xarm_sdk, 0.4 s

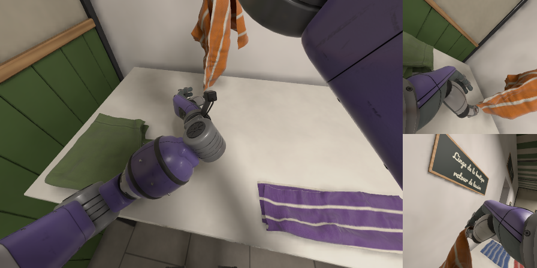R 699 -55 1306, 58 -36 -73, 23 -79 57, 0, tips 15 45 122, 21 56 125, 4 55 124, -13 52 122. L 569 11 976, 88 -40 -24, -38 -92 13, 40, tips 15 -20 124, 21 -75 125, 4 -75 125, -12 -76 122. Base. Head 0 52. Camera 170 0 1279, 62 0 -79, 0 -100 0
right.set_servo_cartesian([699.2, -54.5, 1306.5, 142.0, -22.2, 32.6])
right.set_gripper_position(0)
right.move_thumb(15.2, 45.3, 121.9)
right.move_index(20.7, 56.2, 125.4)
right.move_middle(3.6, 54.6, 124.0)
right.move_ring(-12.7, 51.6, 121.7)
left.set_servo_cartesian([568.6, 11.4, 976.2, 151.0, -73.9, 5.8])
left.set_gripper_position(351)
left.move_thumb(15.2, -20.4, 124.1)
left.move_index(21.1, -75.0, 125.4)
left.move_middle(4.0, -75.2, 125.3)
left.move_ring(-12.4, -75.6, 121.8)
base.move(0.0, 0.0, 0.0)
head.move(0.0, 52.0)

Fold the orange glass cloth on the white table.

right.set_servo_cartesian([699.3, -54.2, 1306.4, 142.0, -22.2, 32.6])
right.move_thumb(16.6, 54.5, 117.8)
right.move_index(20.3, 47.0, 122.1)
right.move_middle(3.9, 52.1, 122.9)
left.set_servo_cartesian([581.9, 5.7, 972.5, 150.9, -73.9, 5.8])
left.set_gripper_position(352)
left.move_thumb(15.2, -19.4, 124.1)
left.move_index(21.2, -74.1, 125.4)
left.move_middle(4.0, -74.2, 125.3)
left.move_ring(-12.4, -75.5, 121.7)
base.move(-0.2, -0.2, 0.0)
head.move(0.0, 52.1)
